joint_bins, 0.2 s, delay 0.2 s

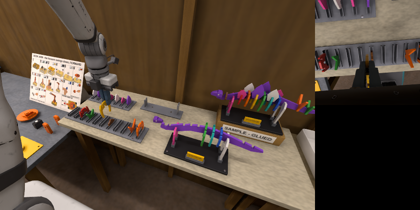R joints -24 25 115 0 40 24, 490 195 111, 0 0 -100, 0 -100 0, 5. Torso joints 505. Base. Camera 109 -178 471, 74 29 -61, 37 -93 1

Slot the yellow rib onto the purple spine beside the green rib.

149 121 134 128 129 107 1 128 128 128 128
